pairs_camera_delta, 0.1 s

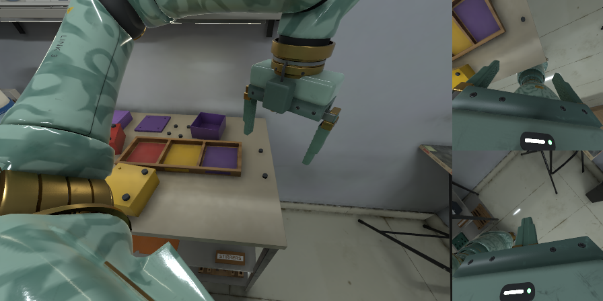R 516 417 -24, 27 34 90, 84 37 -39, 0. L 90 -18 291, 0 74 68, 74 45 -49, 110. Base. Head 42 43. Camera 413, 0 -73 -68

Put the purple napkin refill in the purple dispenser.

R: position x=+0 y=+0 z=+0 | L: position x=-7 y=-37 z=+41 rotation rx=+0.4 ry=+0.0 rz=+0.0 | base forward=+0 left=+0 turn_left=+0.0 | head pan=-0.1 tilt=+0.0
